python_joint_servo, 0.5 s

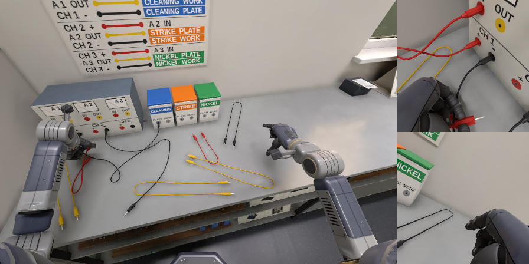R joints 85 36 -79 112 35 -48 12, 535 -276 108, 47 15 -87, 88 0 48, 72, tips 15 -12 123, 16 105 124, 6 44 74, -10 40 66, -21 39 60. L joints 63 45 -52 88 19 -92 96, 530 457 54, 45 -28 -85, 2 -95 32, 0, tips 18 -35 106, 19 -56 108, 7 -45 63, -10 -43 56, -22 -41 51. Torso joints 501. Base. Head 0 46. Camera 113 0 583, 70 0 -72, 0 -100 0
right.servo_j([1.478, 0.622, -1.385, 1.962, 0.610, -0.839, 0.213])
right.gripper.move(0.072)
right.move_thumb(0.015, -0.012, 0.123)
right.move_index(0.016, 0.105, 0.124)
right.move_middle(0.006, 0.044, 0.074)
right.move_ring(-0.010, 0.040, 0.066)
right.move_little(-0.021, 0.039, 0.060)
left.servo_j([1.102, 0.793, -0.902, 1.535, 0.330, -1.602, 1.673])
left.gripper.move(0.000)
left.move_thumb(0.018, -0.035, 0.106)
left.move_index(0.019, -0.056, 0.108)
left.move_middle(0.007, -0.045, 0.063)
left.move_ring(-0.010, -0.043, 0.056)
left.move_little(-0.022, -0.041, 0.051)
torso.move(0.501)
base.move(0.000, 0.000, 0.000)
head.move(-0.001, 0.799)

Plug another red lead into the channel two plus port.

right.servo_j([1.479, 0.622, -1.386, 1.964, 0.611, -0.839, 0.213])
right.gripper.move(0.071)
right.move_index(0.016, 0.106, 0.124)
right.move_middle(0.006, 0.043, 0.075)
right.move_ring(-0.009, 0.041, 0.067)
left.servo_j([0.866, 0.922, -0.821, 1.179, 0.278, -1.538, 1.936])
left.move_thumb(0.019, -0.042, 0.103)
left.move_index(0.020, -0.050, 0.105)
left.move_ring(-0.011, -0.043, 0.056)
left.move_little(-0.021, -0.041, 0.052)
head.move(-0.001, 0.801)
